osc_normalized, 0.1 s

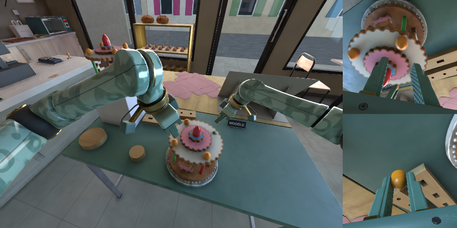R 619 -241 106, 22 27 -94, -78 62 0, 21. L 424 -1 249, 18 -29 -94, 85 53 0, 35. Base. Head 0 41. Camera 169 0 536, 75 0 -66, 0 -100 0

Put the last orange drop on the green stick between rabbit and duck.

[-0.084, 0.041, 0.071, 0.004, 0.001, 0.119, 0.65, 0.000, 0.000, 0.000, 0.000, 0.000, 0.000, 0.36, 0.000, 0.000, 0.000, 0.000, 0.000]
